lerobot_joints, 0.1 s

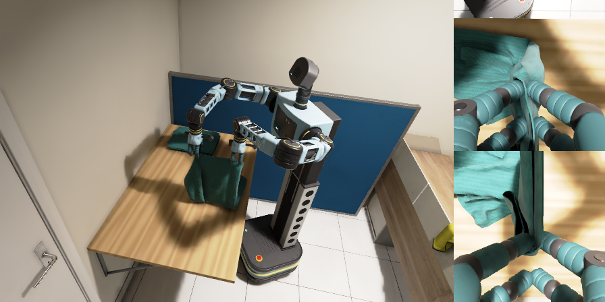R joints 104 13 -105 64 107 -85 -12, 564 -62 367, 0 0 -100, 50 87 0, 1, tips 18 -4 129, 19 13 132, -19 8 130, -19 -4 127. L joints 112 28 -104 115 -74 79 143, 377 44 367, 0 0 -100, 50 87 0, 0, tips 19 4 132, 19 -11 132, -19 -7 132, -19 9 131. Torso joints 840. Base. Camera 829 988 1259, -30 -72 -62, -94 32 8
{"right_j1.pos": 103.7, "right_j2.pos": 13.0, "right_j3.pos": -105.2, "right_j4.pos": 63.8, "right_j5.pos": 107.2, "right_j6.pos": -85.2, "right_j7.pos": -11.7, "right_grip.pos": 1, "right_thumb_x.pos": 18.2, "right_thumb_y.pos": -3.8, "right_thumb_z.pos": 129.1, "right_index_x.pos": 18.6, "right_index_y.pos": 13.0, "right_index_z.pos": 132.0, "right_middle_x.pos": -18.6, "right_middle_y.pos": 8.0, "right_middle_z.pos": 129.9, "right_ring_x.pos": -18.6, "right_ring_y.pos": -4.0, "right_ring_z.pos": 127.3, "left_j1.pos": 112.0, "left_j2.pos": 27.6, "left_j3.pos": -103.9, "left_j4.pos": 114.7, "left_j5.pos": -73.6, "left_j6.pos": 79.1, "left_j7.pos": 143.4, "left_grip.pos": 0, "left_thumb_x.pos": 19.0, "left_thumb_y.pos": 3.9, "left_thumb_z.pos": 131.6, "left_index_x.pos": 18.6, "left_index_y.pos": -11.5, "left_index_z.pos": 131.9, "left_middle_x.pos": -18.6, "left_middle_y.pos": -7.4, "left_middle_z.pos": 131.7, "left_ring_x.pos": -18.6, "left_ring_y.pos": 9.4, "left_ring_z.pos": 131.4, "t1.pos": 840.4, "forward.pos": 0.0, "left.pos": 0.0, "turn_left.pos": 0.0}

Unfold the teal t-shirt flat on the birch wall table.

{"right_j1.pos": 104.1, "right_j2.pos": 13.1, "right_j3.pos": -105.3, "right_j4.pos": 64.0, "right_j5.pos": 107.5, "right_j6.pos": -85.3, "right_j7.pos": -11.6, "right_grip.pos": 0, "right_thumb_x.pos": 18.3, "right_thumb_y.pos": 2.2, "right_thumb_z.pos": 126.1, "right_index_x.pos": 18.6, "right_index_y.pos": 4.3, "right_index_z.pos": 129.0, "right_middle_x.pos": -18.6, "right_middle_y.pos": 3.4, "right_middle_z.pos": 127.4, "right_ring_x.pos": -18.6, "right_ring_y.pos": 2.0, "right_ring_z.pos": 124.5, "left_j1.pos": 112.4, "left_j2.pos": 27.7, "left_j3.pos": -103.8, "left_j4.pos": 114.8, "left_j5.pos": -73.2, "left_j6.pos": 79.3, "left_j7.pos": 143.4, "left_grip.pos": 0, "left_thumb_x.pos": 18.9, "left_thumb_y.pos": -27.6, "left_thumb_z.pos": 108.9, "left_index_x.pos": 18.6, "left_index_y.pos": 32.9, "left_index_z.pos": 96.1, "left_middle_x.pos": -18.6, "left_middle_y.pos": 34.9, "left_middle_z.pos": 95.2, "left_ring_x.pos": -18.6, "left_ring_y.pos": -32.4, "left_ring_z.pos": 96.1, "t1.pos": 836.5, "forward.pos": 0.0, "left.pos": 0.0, "turn_left.pos": 0.0}
